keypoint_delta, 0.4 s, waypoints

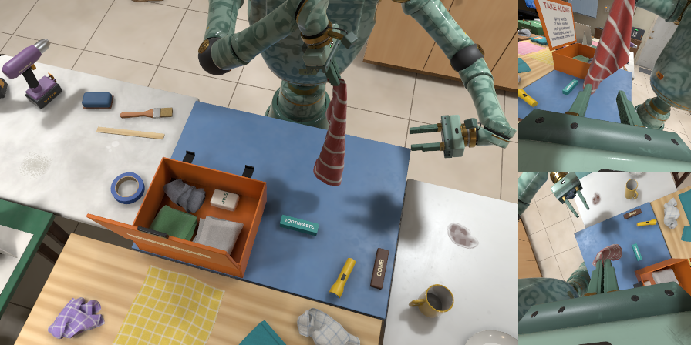R 166 859 719, 38 91 -17, -42 0 -91, 2. L 411 1079 686, -97 24 7, 8 1 100, 45. Base. Camera 1368, -2 88 48, 100 2 0

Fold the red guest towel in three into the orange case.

R498501495499501496503501505 L498500496502502500501503500 B498501500
